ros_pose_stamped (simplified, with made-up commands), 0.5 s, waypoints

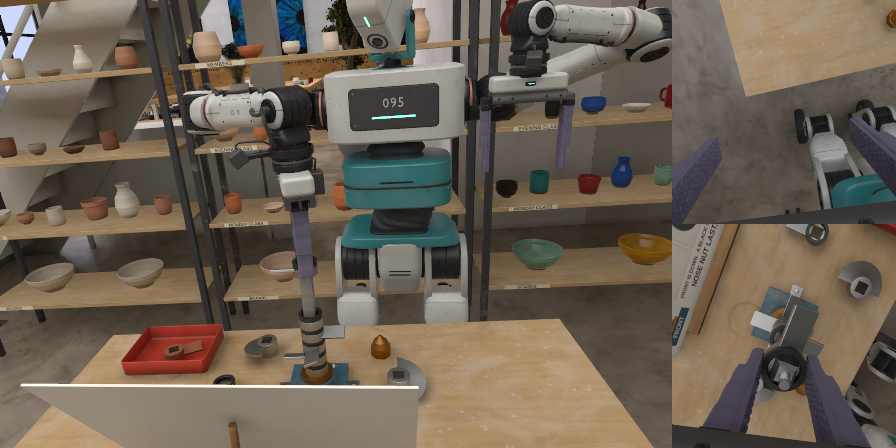R 534 -151 260, 0 0 -100, -95 -31 0, 41. L 300 249 358, 0 0 -100, 0 -100 0, 128. Base. Camera 1204 22 587, -92 -16 -35, -14 99 -8
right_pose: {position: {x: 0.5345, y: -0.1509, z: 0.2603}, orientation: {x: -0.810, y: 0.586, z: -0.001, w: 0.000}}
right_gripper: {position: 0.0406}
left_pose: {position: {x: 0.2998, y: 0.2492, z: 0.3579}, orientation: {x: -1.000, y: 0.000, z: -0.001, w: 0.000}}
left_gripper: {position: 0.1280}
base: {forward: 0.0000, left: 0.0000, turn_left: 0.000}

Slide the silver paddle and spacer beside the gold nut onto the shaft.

right_pose: {position: {x: 0.5348, y: -0.1501, z: 0.1947}, orientation: {x: -0.806, y: 0.592, z: -0.001, w: 0.001}}
right_gripper: {position: 0.0296}
left_pose: {position: {x: 0.3005, y: 0.2489, z: 0.3579}, orientation: {x: -1.000, y: 0.000, z: -0.001, w: 0.000}}
base: {forward: -0.0002, left: 0.0000, turn_left: 0.000}
